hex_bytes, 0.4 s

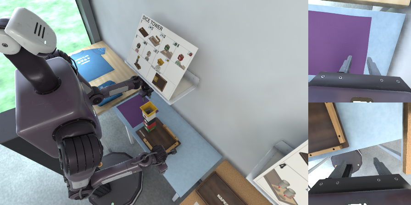R 17 977 264, 0 100 0, 48 0 -88, 82. L -68 1030 801, 0 100 0, 79 0 62, 44. Base. Camera 1089, -1 80 59, 100 1 0

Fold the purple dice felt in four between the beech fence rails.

7FC8017FF8008008004197F880E8CC7ED7EF800992800800800
